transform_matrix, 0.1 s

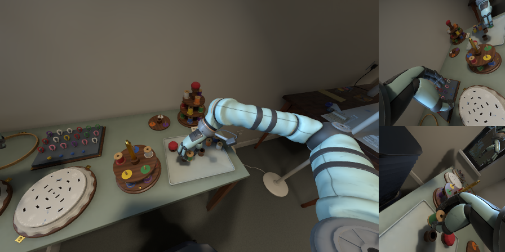R 437 -148 116, 0 -1 -100, 1 100 -1, 20, tips 13 22 105, 20 55 106, 5 55 105. L 466 294 272, 0 -1 -100, -82 57 0, 39, tips 12 -13 104, 20 -65 105, 5 -65 105. Base. Head -20 31. Camera 212 -30 519, 64 -29 -71, -33 -94 9
right matrix: -1.000 0.005 0.000 0.437 0.005 1.000 -0.010 -0.148 0.000 -0.010 -1.000 0.116; gripper: 0.020; thumb: 0.013 0.022 0.105; index: 0.020 0.055 0.106; middle: 0.005 0.055 0.105
left matrix: -0.570 -0.822 -0.001 0.466 -0.822 0.570 -0.006 0.294 0.006 -0.003 -1.000 0.272; gripper: 0.039; thumb: 0.012 -0.013 0.104; index: 0.020 -0.065 0.105; middle: 0.005 -0.065 0.105
base: 0.000 0.000 0.000
head: -0.346 0.546

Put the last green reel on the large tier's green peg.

right matrix: -1.000 0.006 0.001 0.440 0.006 1.000 -0.003 -0.094 -0.001 -0.003 -1.000 0.125; gripper: 0.005; thumb: 0.015 0.039 0.100; index: 0.019 0.045 0.102; middle: 0.005 0.047 0.102
left matrix: -0.570 -0.822 -0.001 0.466 -0.822 0.570 -0.008 0.294 0.007 -0.004 -1.000 0.272; thumb: 0.013 -0.014 0.104; index: 0.020 -0.066 0.105
